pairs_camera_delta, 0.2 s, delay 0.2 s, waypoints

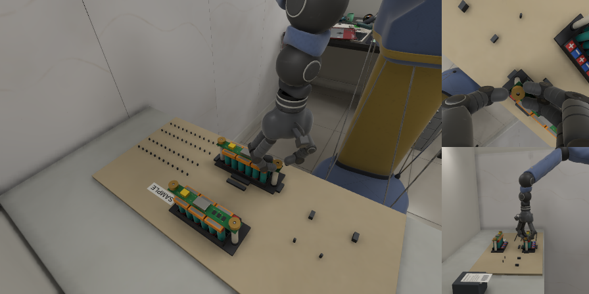R 151 45 575, 5 73 68, -99 11 -4, 24, tips 0 -24 159, 15 22 160, -15 23 160. Base. Camera 529, -5 -74 -67

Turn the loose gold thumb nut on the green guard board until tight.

position x=-2 y=+1 z=+1 rotation rx=+0.0 ry=+0.2 rz=+0.1 grip=-11 thumb thumb_x=+0 thumb_y=+5 thumb_z=+0 index index_x=+0 index_y=-7 index_z=+0 middle middle_x=+0 middle_y=-7 middle_z=+0 | base forward=+0 left=+0 turn_left=+0.0
